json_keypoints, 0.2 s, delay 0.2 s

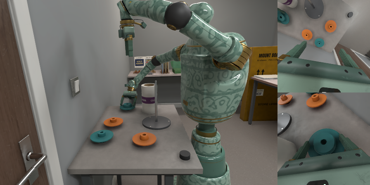R 457 -406 44, 37 70 -61, 89 -46 0, 98. L 474 34 465, 0 0 -100, 0 100 0, 110. Base. Camera 580 888 504, -16 -95 -27, -98 18 -4
{"right": {"points": [413.1, -489.9, 117.7, 404.8, -378.3, 44.6, 509.3, -433.1, 44.2]}, "left": {"points": [474.0, 34.4, 585.2, 473.9, 99.4, 465.3, 474.0, -30.6, 465.2]}, "base": [0.0, 0.0, 0.000]}

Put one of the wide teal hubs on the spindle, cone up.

{"right": {"points": [413.3, -489.0, 115.2, 417.9, -384.3, 41.9, 496.7, -425.7, 41.7]}, "left": {"points": [474.0, 34.5, 585.2, 473.9, 99.5, 465.2, 474.1, -30.5, 465.2]}}
